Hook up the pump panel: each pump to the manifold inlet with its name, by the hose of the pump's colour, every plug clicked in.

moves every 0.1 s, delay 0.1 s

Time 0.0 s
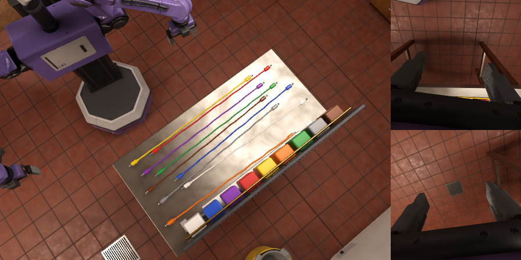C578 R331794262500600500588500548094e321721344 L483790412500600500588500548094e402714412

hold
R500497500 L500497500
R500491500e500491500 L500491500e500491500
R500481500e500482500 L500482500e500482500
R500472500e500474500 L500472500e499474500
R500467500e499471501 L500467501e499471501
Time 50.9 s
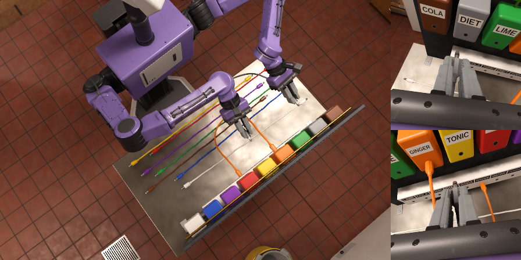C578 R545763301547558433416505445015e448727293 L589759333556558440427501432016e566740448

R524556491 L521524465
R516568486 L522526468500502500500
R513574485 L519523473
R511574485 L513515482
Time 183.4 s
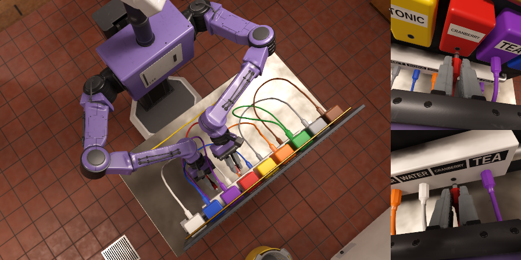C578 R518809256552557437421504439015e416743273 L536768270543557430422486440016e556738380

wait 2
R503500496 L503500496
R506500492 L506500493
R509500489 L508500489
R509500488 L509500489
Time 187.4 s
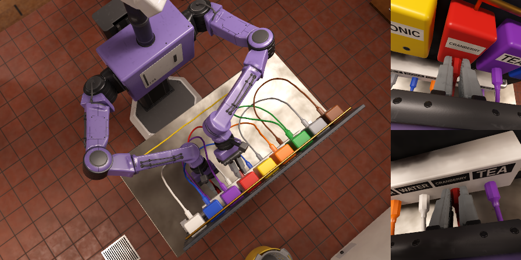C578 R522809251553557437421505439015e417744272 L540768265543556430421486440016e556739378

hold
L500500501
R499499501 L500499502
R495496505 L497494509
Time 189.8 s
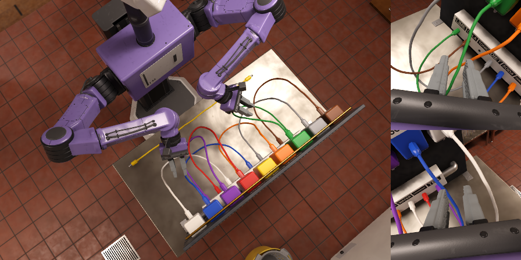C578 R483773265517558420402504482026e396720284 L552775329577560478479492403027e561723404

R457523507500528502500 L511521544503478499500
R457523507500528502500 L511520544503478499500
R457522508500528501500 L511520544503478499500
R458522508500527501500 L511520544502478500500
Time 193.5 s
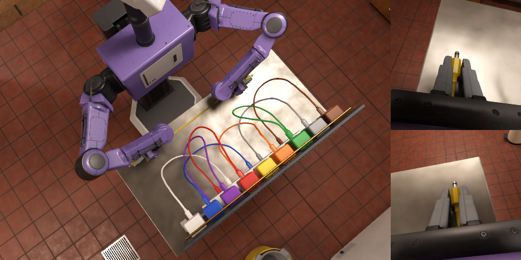C578 R429832282436558450438500579015e412747271 L561832384565557551562500421016e572749404

L500500500500500500500
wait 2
R500490500 L500491500
R501480500 L500480499
R509464499500497500500 L501463495500503500500
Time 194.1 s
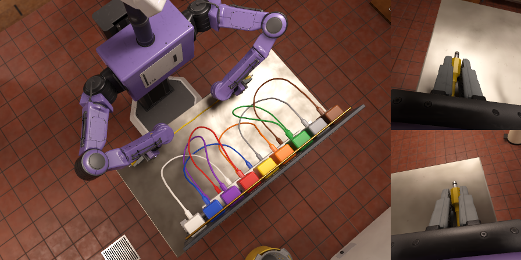C578 R429831281436558450438500579015e412747271 L561831384565557551562500421016e572749404

R518452498500494500500 L503450491500506500500
R529442497499490501500 L506441485500509500500
R537437499499487501500 L508437480500510500500
R540435502499486501500 L509436477500512500500
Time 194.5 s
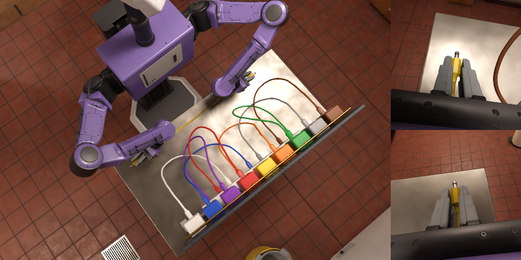C578 R434817281439558446433500574015e410737274 L562816381567558546557500418016e570739408

R540434506500485500500 L510435475500513499500
R538433508500484500500 L509434476500513499500
R538433510500484500500 L507434477500513499500
R539437509500483500500 L506437477500514500500
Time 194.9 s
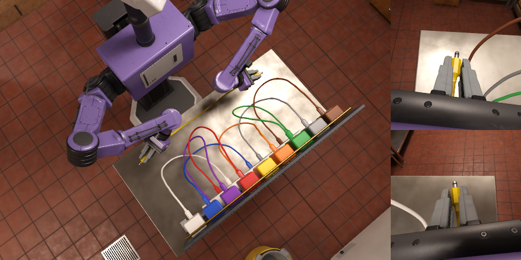C578 R447796282449558436422500563015e412722282 L565796374573558537545500411016e564725414

R542443507500482500500 L505443475500516500500
R547455504499480499500 L505455469501519500500
R551467501499478499500 L505467463501522499500
R553476499500476498500 L504477457501525499500
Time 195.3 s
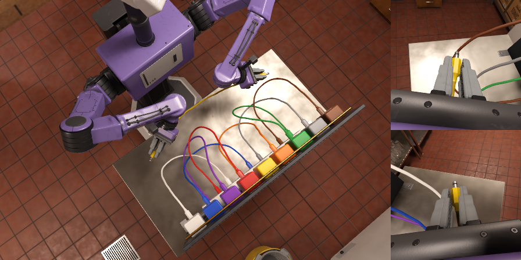C578 R460779285462558428411500546015e412712290 L566779366578558524529500404016e559716422

R554481498500475498500 L504482454501526499500
R555483499500474497500 L503485454501527500500
R556484500500474497500 L503485454501527500500
R556484500500474497500 L502486455500527500500
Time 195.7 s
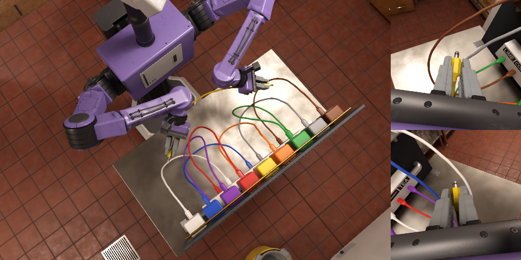C578 R477773284483558420402502522015e416710293 L568774352582557503502502400016e558716421

R556484500500474497500 L502486454500527500500
R556484500500475497500 L502486454500527500500
R556484500500474497500 L501486454501528499500
R556484501500474497500 L501486454501528499500
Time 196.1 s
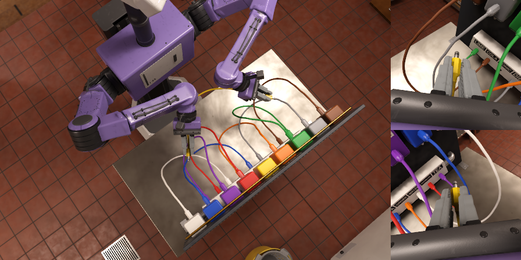C578 R494768285507558419400505495015e419711291 L568769338580557480474503404016e560718422

R556484501500474497500 L500486454501528500500
R555484502500474497500 L500486454500527500500
R555484502500474497500 L500486455500527500500
R555484502501474497500 L500486455500527500500
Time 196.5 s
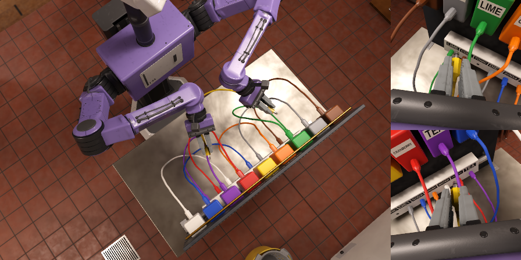C578 R511763285530558424405507468015e422715289 L569765323571557458447504415016e563722422

R554485502501475497500 L499488456500527500500
R550488502501478498500 L500500461500523500500
R546494501500482498500 L501515468500519500500
R545505499 L502538477500512500500
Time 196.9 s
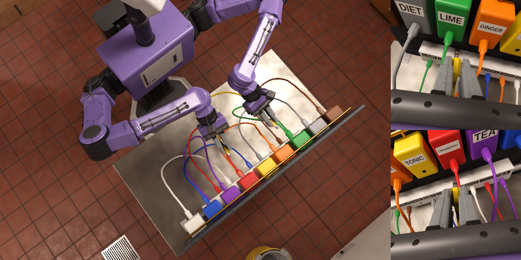C578 R528758286549558435417509445015e425719286 L568762310558557441426505433016e566727421

R546516497 L503557484
R548523494 L504570489
R547526492500499499500 L505575491
R539524489 L504577493
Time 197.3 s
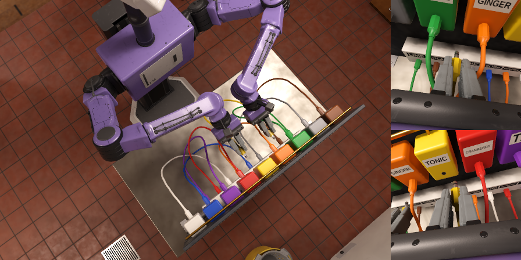C578 R540761286554557438421509440015e434724286 L569775305553557437421505438016e569733418

R528519488 L504576493
R516512490 L504568491
R508507493 L506557489
L507540489
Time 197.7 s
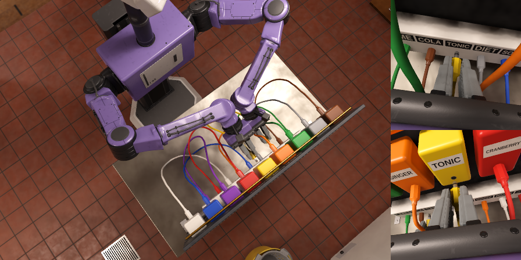C578 R551768282555557439421510439015e442729287 L571801302553557437421505438016e571741411

L507525490
L505513494
R500500500 L503506496
hold
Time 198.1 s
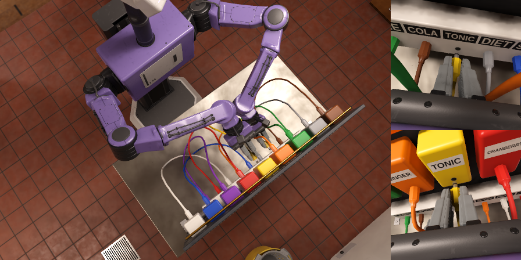C578 R551768282555557439421510439015e443729287 L573809299553557437421505439016e572746407

hold
hold
R503500496 L503500496500501500500
R506500492500499500500 L506500492
R508500489 L509500489
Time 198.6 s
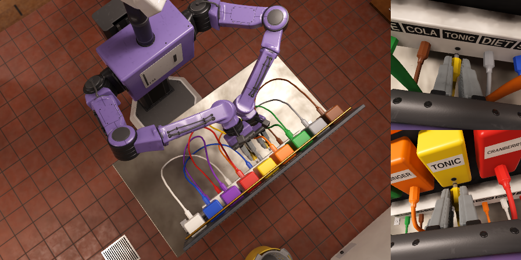C578 R551768281555557438421510439015e443729287 L574809299553557437421505439016e572747406

R509500488 L509500487500501500500
R507500490 L508499490
hold
hold
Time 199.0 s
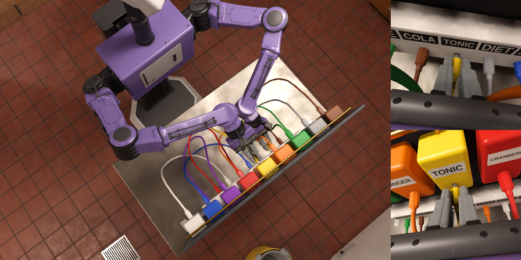C578 R553768279555557439422510438015e444731287 L575809296552557437421505440016e572747405

hold
hold
hold
R507502490 L508502490
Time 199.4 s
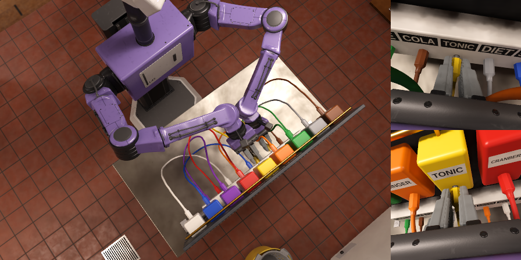C578 R554768279555557439422510438015e444731287 L576809296552557436420505440016e572747405

R510503484499500499500 L513503485
R513504480 L515505482499500499500
R514505477 L517505480
R514505478 L517506480
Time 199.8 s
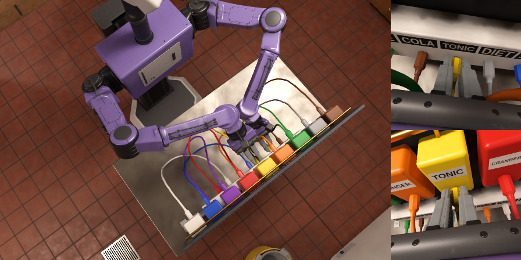C578 R554768278555558440422510438015e445732287 L576809295552557437420505440016e571748403

hold
hold
hold
hold
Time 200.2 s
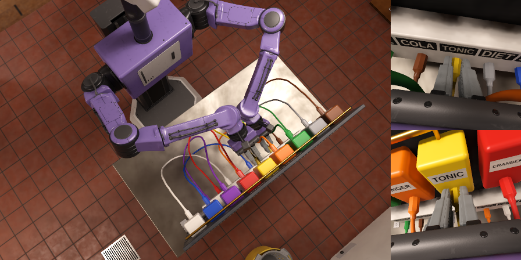C578 R555768277555558440422510438015e445733287 L577809294552557437420505440016e571748402

R504503493 L506503495499500500500
R498501502499500499500 L498501503500500500500
R496501504 L496501505
R496501504
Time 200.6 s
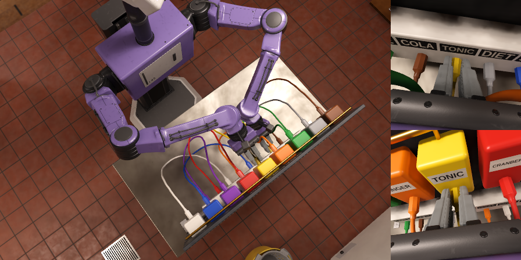C578 R555768277555557440422510438015e444732287 L577809294552557436420505440016e571748403

hold
hold
R497500503 L497501504
hold
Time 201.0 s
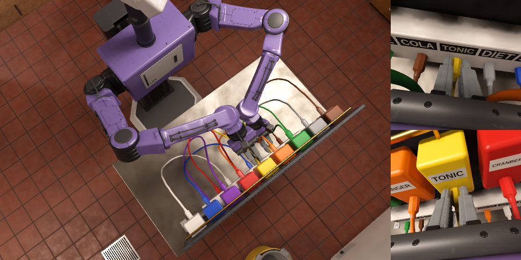C578 R555768277556556439422510438015e443731286 L577809294552556436421505439016e572747404

hold
R498498502500500500500 L499498501500500500500
hold
hold
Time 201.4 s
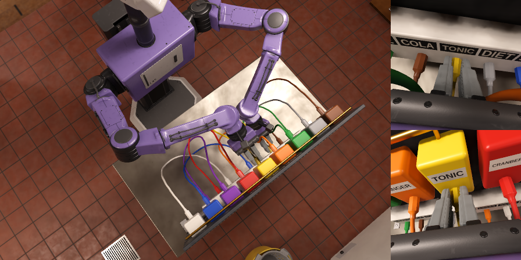C578 R555768277556556439422510438015e443731287 L577809294552556436420505440016e572747404

hold
R499499501 L499499501
hold
hold
hold
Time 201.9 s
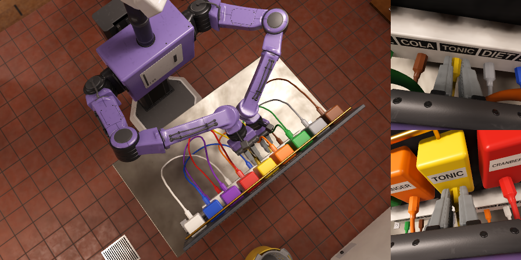C578 R555768277556556439422510438015e444731287 L577809294552556436420505440016e572747404

R499499502500500500511 L499499501500500500511
hold
hold
hold
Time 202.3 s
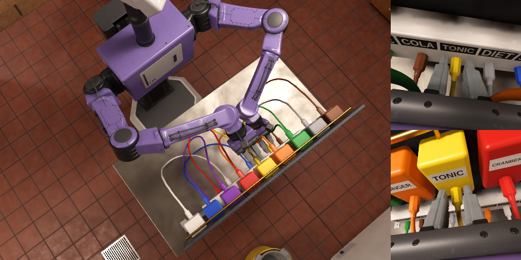C578 R554768278556556439422510438026e444731287 L577809295552556436420505440026e572747404

hold
R497497502 L498498503501500501500
R491491507501501501500 L494494509
R480482512 L490485515
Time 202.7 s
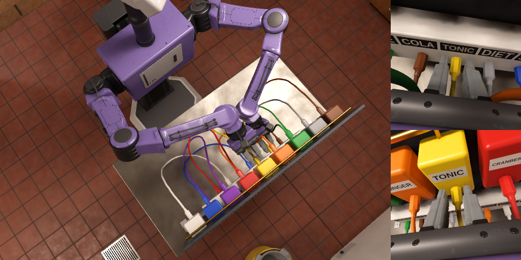C578 R554768278556556439422510438026e443731287 L577809295552556436420505440026e572747405

R469474515500501501534 L487474519501500501500
R457470515500500500500 L486463520
R446470514 L486453520
R440471516500500501500 L487446518
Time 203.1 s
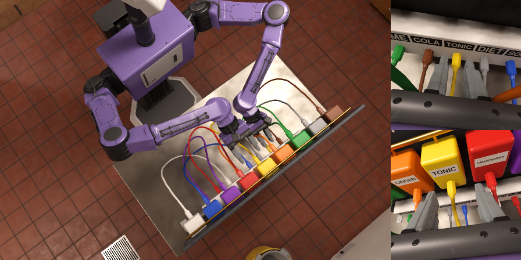C578 R545760282555557439422510438060e438726286 L573801301552557436420505440027e572744409

R439470521499501502500 L488441517
R444471526498501503500 L488439516
R451473527498501503500 L488437516
R463480523 L489437517
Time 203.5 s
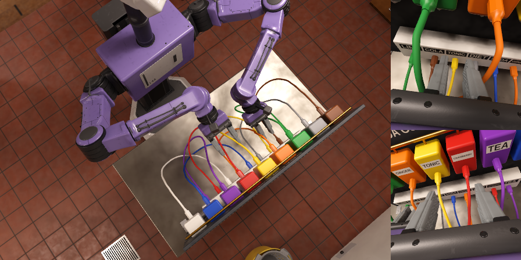C578 R527751288555557438422508438060e423720285 L569783306552557436420505440027e570736417

R476487514499501502500 L490437518500500500534
L494441524
R495498502 L500447534
L506453545500499501500
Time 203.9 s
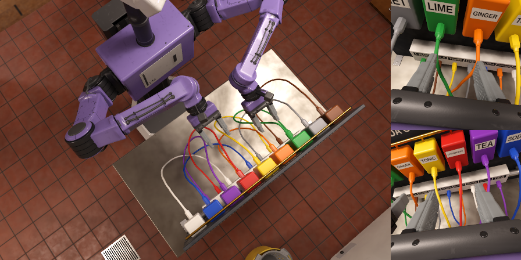C578 R519747293553557437421506439060e416716287 L566766311552557436420505440061e568730424

L510456554
L511462552499499501500
L510469545
R500500500 L507480531
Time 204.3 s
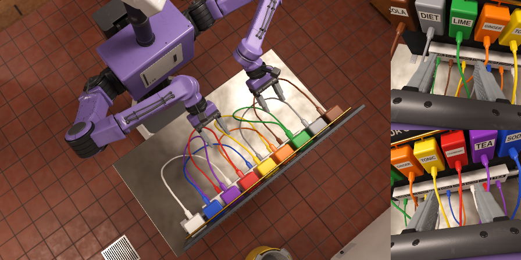C578 R519747293553557437421506439060e416716287 L569751327552557436421504439061e566732439

L504489517
hold
hold
hold
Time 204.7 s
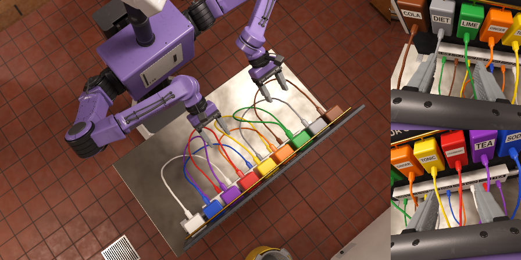C578 R519747293553557437421506439060e416715287 L570747333552557436421503439061e565735447

hold
hold
hold
hold
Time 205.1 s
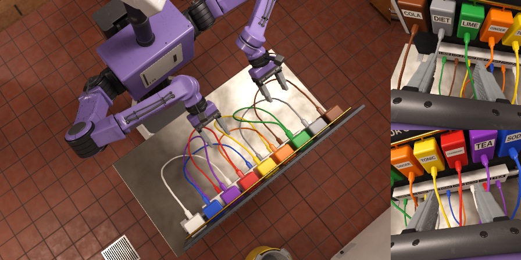C578 R519747293553557437421506439060e416715287 L570747333552557436421503439061e565735447

hold
hold
hold
hold
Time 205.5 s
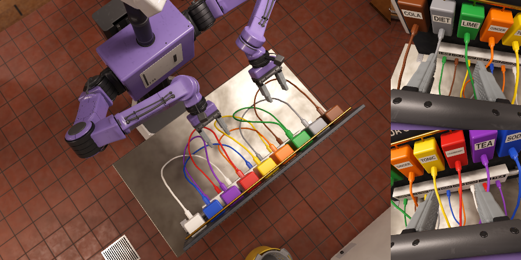C578 R519747293553557437421506439060e416715287 L570747333552557436421503439061e565735447

done
